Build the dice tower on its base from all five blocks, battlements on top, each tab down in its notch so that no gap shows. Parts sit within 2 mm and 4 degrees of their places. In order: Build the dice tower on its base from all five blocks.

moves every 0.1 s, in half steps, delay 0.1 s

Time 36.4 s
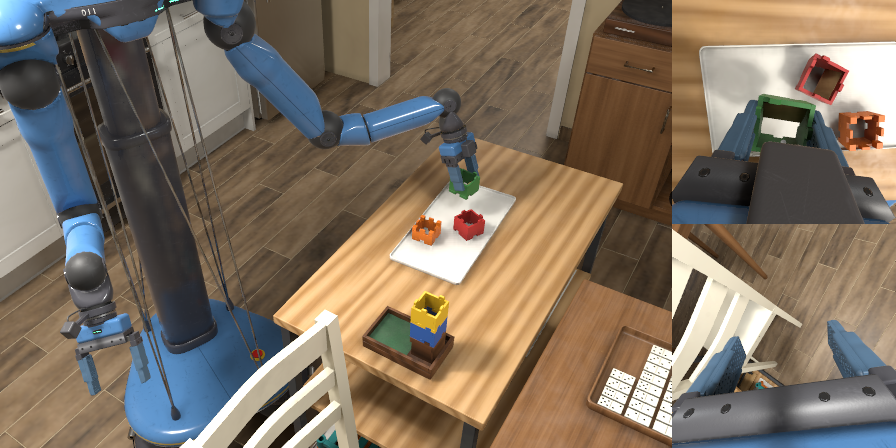C540 R388765446523579443403524493094e345741550 L581772608528593475432501427057e487727609

L484462408500464500500
L484470405500464500500
L482474404497464500500
L480474403497464500500
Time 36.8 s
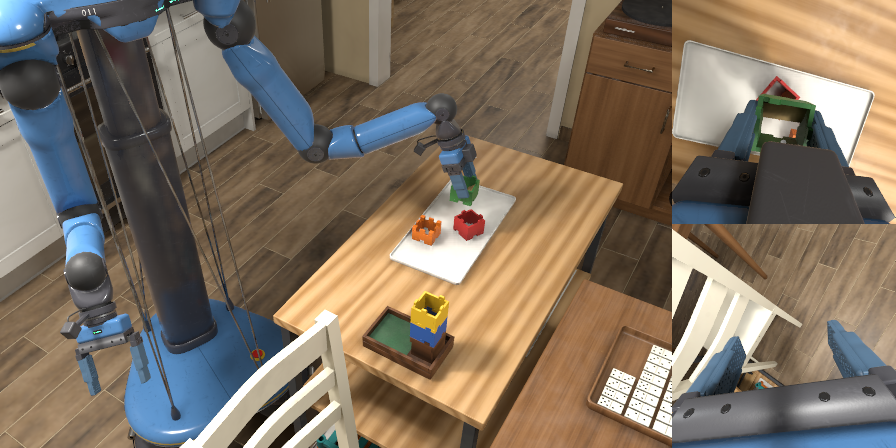C540 R388765446523579443403524493094e345741550 L578763588534593484456501410057e481731599

L480474403500462500500
L482474404500462500500
L482476404499464502500
L482476404499464502500
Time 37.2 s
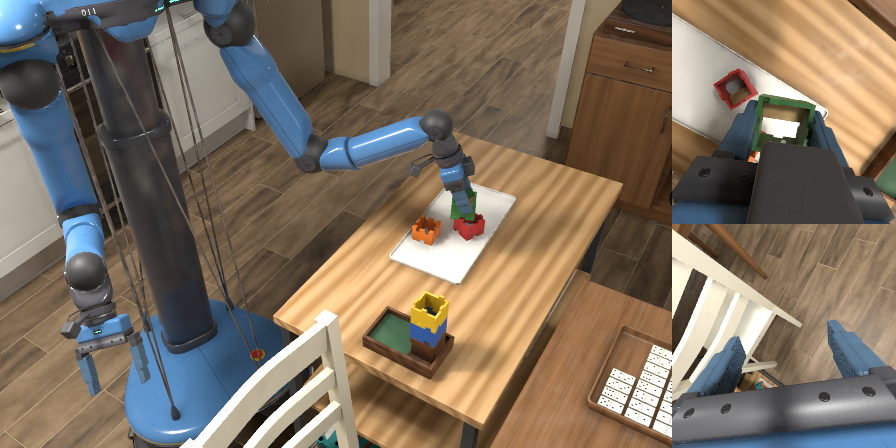C540 R388765446523579443403524493094e345741550 L573756564537593495487500401057e480730586

L479476405500464500500
L479474405500464500500
L479474405498464499500
L479474405497464500500
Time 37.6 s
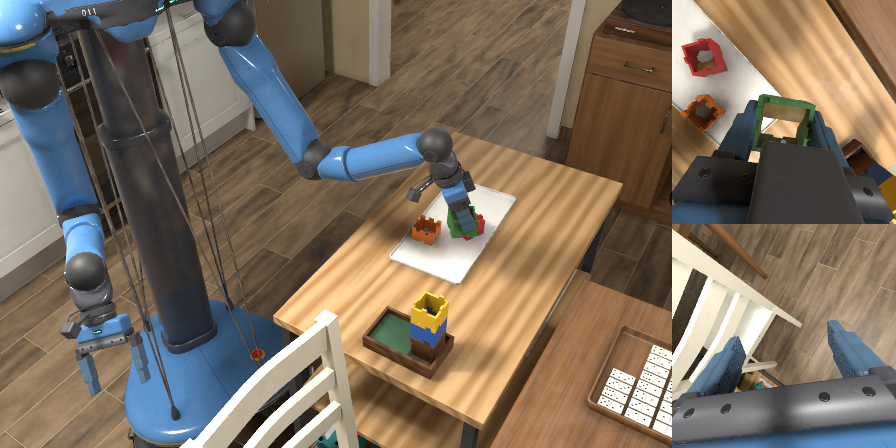C540 R388765446523579443403524493094e345741550 L569752545537593505512501401057e482727577

L479474405499462502500
L478476403499462502500
L472478404500464500500
L468478406500464500500
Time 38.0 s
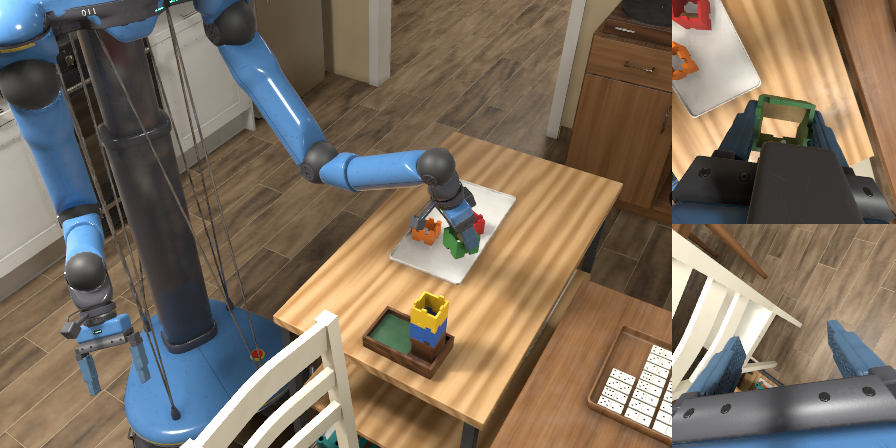C540 R388765446523579443403524493094e345741550 L563746521533593516543500410057e486715558

L463480407498464499500
L453484411497464500500
L444488416499464502500
L441494427499466502500
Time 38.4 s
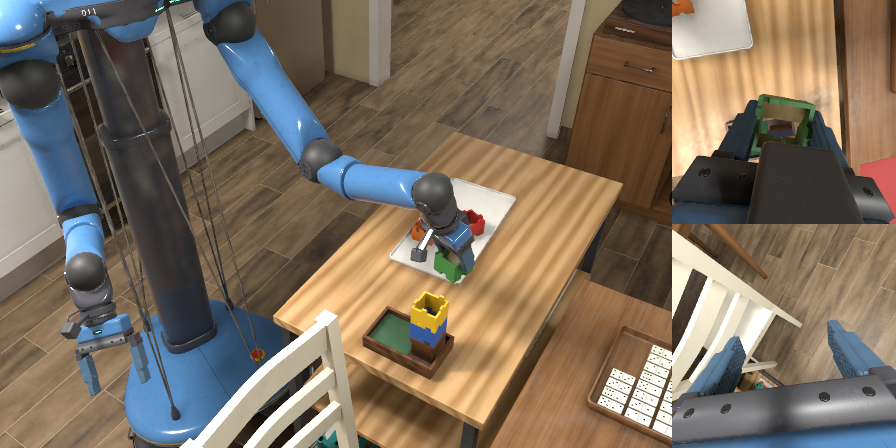C540 R388765446523579443403524493094e345741550 L556742503528593524564500423057e487706547

L443502438498470499500
L455516456498476499500
L471524475499484502500
L488516489
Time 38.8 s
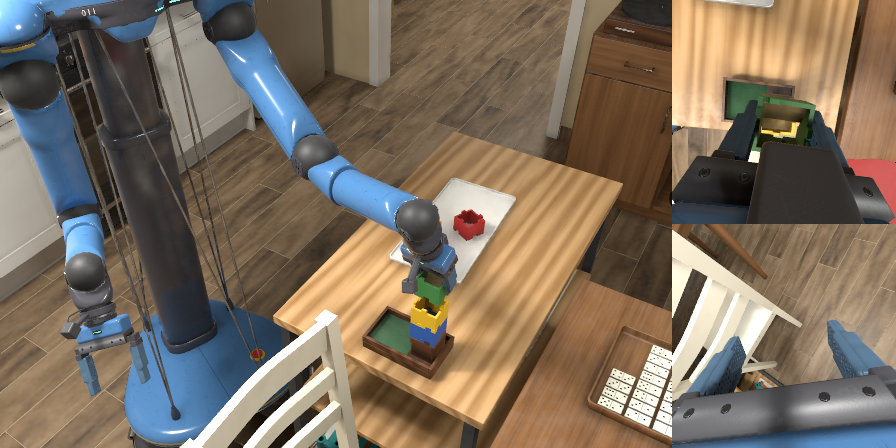C540 R388765446523579443403524493094e345741550 L543744489522593530581500441057e484696536

hold
L500500500
L499500502
L499500502
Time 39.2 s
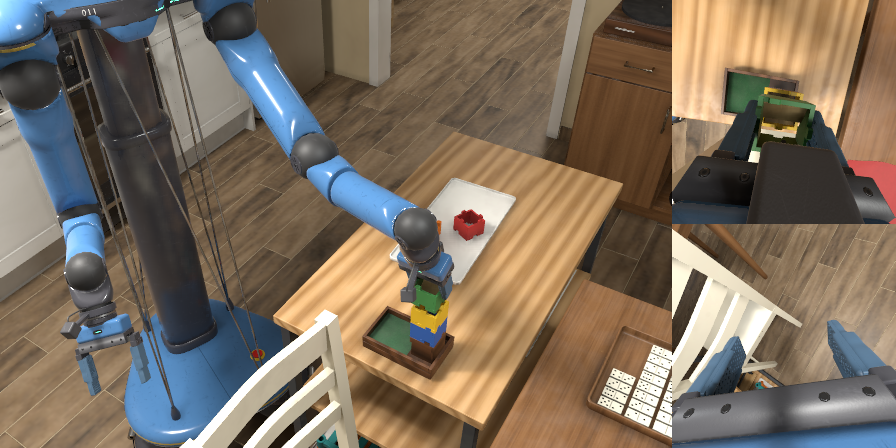C540 R388765446523579443403524493094e345741550 L542745488520593530582501442057e484696535

L502506504501498498500
L505512506
L505514506
L505512506
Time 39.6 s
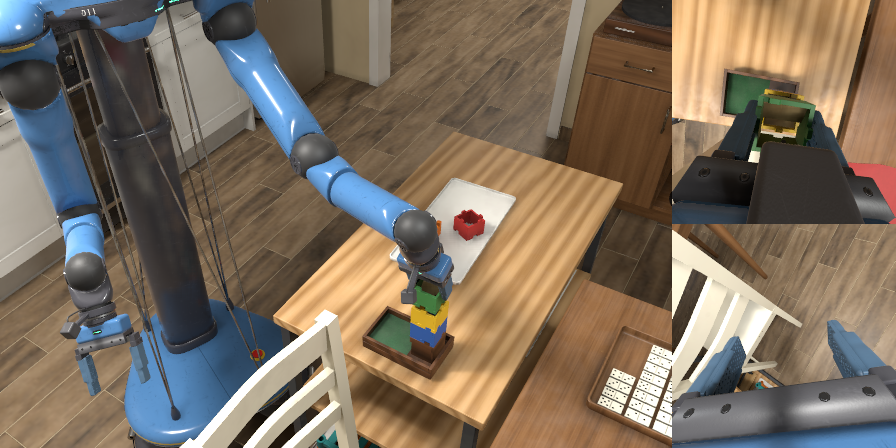C540 R388765446523579443403524493094e345741550 L543747489521593531582500443057e484696536

L502510504
L499508502
L500506500501500498500
L500506500
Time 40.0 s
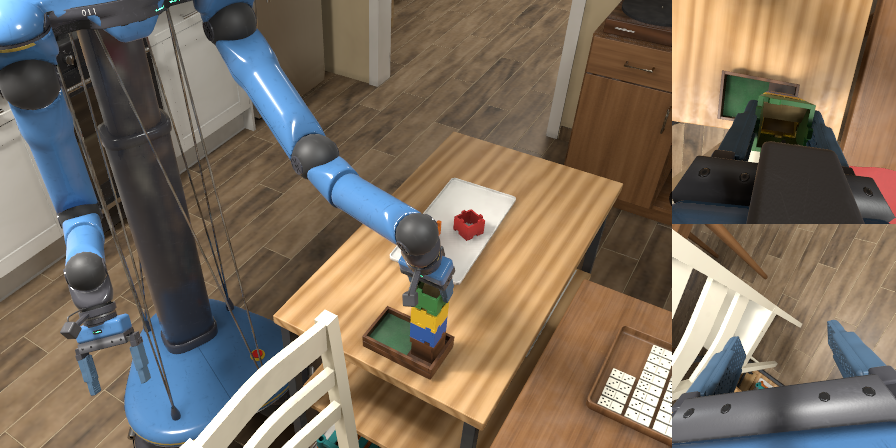C540 R388765446523579443403524493094e345741550 L543750489521593531582500443057e484697536

L500506500
L500506500
hold
hold
